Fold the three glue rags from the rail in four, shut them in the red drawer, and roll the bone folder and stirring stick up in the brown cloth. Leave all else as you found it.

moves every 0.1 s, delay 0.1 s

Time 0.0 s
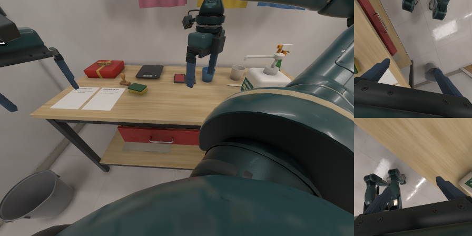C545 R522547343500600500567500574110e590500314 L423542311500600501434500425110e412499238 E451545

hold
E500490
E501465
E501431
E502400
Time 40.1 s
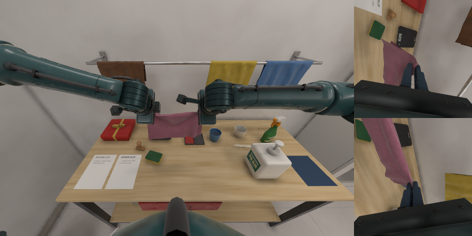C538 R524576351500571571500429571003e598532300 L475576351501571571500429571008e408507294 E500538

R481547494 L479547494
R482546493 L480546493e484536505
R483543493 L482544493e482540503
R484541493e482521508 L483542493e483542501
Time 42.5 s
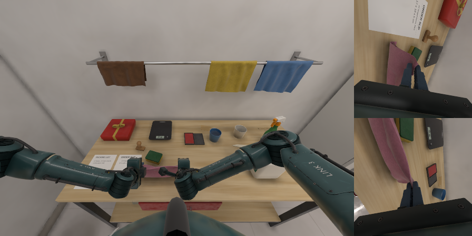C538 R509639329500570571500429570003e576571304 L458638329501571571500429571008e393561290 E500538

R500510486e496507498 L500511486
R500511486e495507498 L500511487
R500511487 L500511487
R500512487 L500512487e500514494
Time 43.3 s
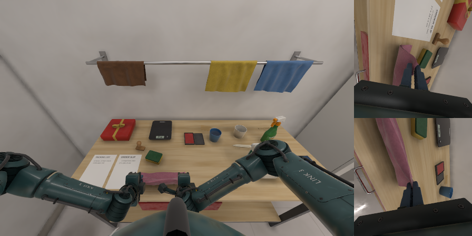C538 R509648318500570571500429570003e573578301 L458648318500571571500429571008e393571285 E500538

R500513487 L500513488
R500513488 L500513487
R500514488 L500514487
R500514488499500500500 L500514488
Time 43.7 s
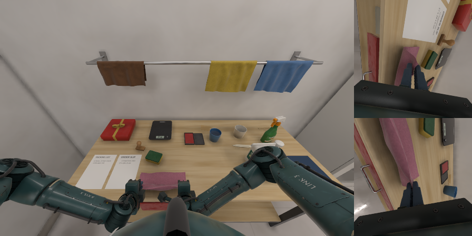C538 R509654313500570571500429570003e572583298 L458654313500571571500429571008e394576283 E500538

R500514488 L500513488e501513492
R500513488 L500513488e499515487
R500512488 L499512488
R500510489 L499511489
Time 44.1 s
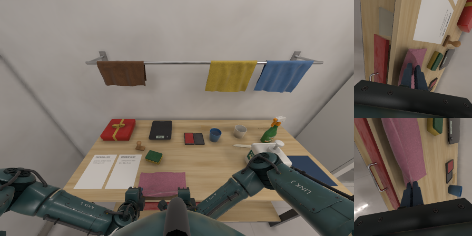C538 R509659308500571571500429571003e570587296 L458659308500571571500429571008e394581279 E500538

R500510490e495507496 L500510490
R500509490e494506496 L501509490
R500508490e495506496 L500508490
R500508490 L500508491
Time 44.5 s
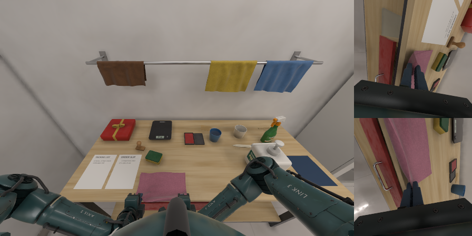C538 R509663304500571571500429571003e568590294 L458663304500571571500429571008e396584278 E500538

R500507491 L500508491
R500506492 L500506492
R500505493 L500505493
R500504495e502507493 L500503495
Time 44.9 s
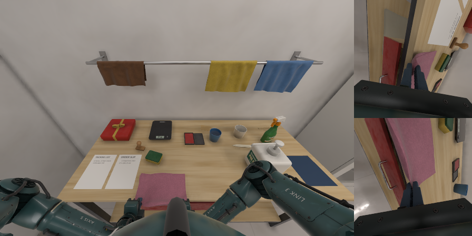C538 R509666300500571571500429571003e567592292 L458666301500571571500429571008e396586277 E500538

hold
hold
hold
R500500500500500500529 L500501500500500500524
hold
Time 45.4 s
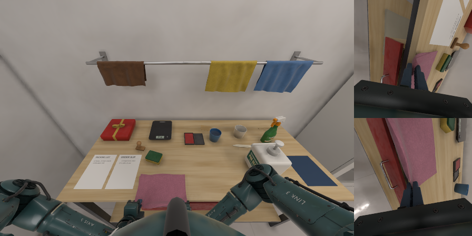C538 R509666300500571571500429571003e568594291 L458666300500571571500429571008e396587276 E500538

L500500500
hold
hold
hold
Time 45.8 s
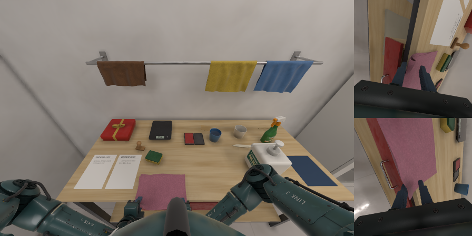C538 R509666300500571571500429571032e568594291 L458666300500571571500429571032e396587276 E500538

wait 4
L500500499
R500500497 L500500496
R500499493 L500500492
R500499489 L500500488
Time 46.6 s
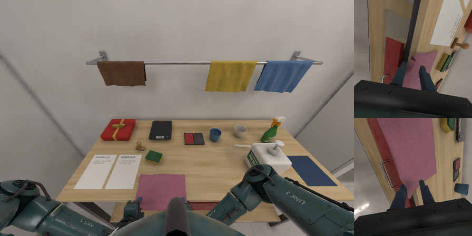C538 R509666298500571571500429571032e568594290 L458666298500571571500429571032e396587276 E500538

R500500492 L500499488e498505492
L500499493
hold
hold
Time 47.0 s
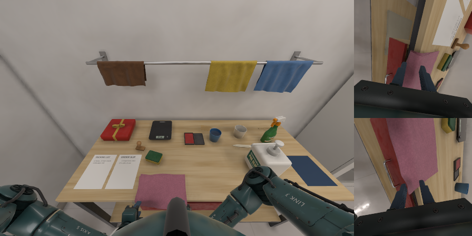C538 R509666296500571571500429571032e568595290 L458666295500571571500429571032e396588274 E500538

hold
hold
hold
hold
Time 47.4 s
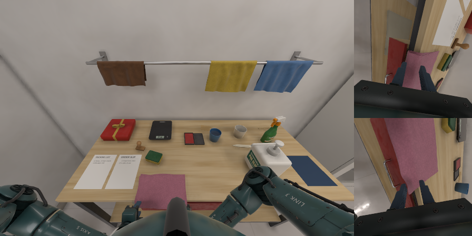C538 R509666296500571571500429571032e568595290 L458666295500571571500429571032e396588274 E500538

hold
hold
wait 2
R500495501497501500510 L500496500497500501510
R500489501493501500500 L500490500493500501500
